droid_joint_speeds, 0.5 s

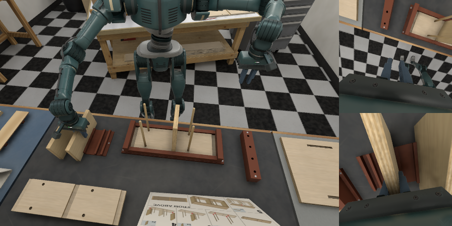R joints 54 40 -51 53 61 -84 17, 555 -408 72, 0 0 -100, -20 -98 0, 18. L joints 104 56 -97 88 -82 95 -156, 500 330 321, 0 0 -100, -14 -99 0, 20. Torso joints 480. Base. Camera 1006 -34 803, -60 6 -80, 9 100 1

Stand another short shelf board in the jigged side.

[0.04, 0.10, -0.05, 0.17, 0.07, -0.05, 0.08, 1.00, 0.00, 0.01, 0.00, 0.01, 0.00, 0.00, 0.00, 0.82, 0.000, 0.000, 0.000, 0.000]
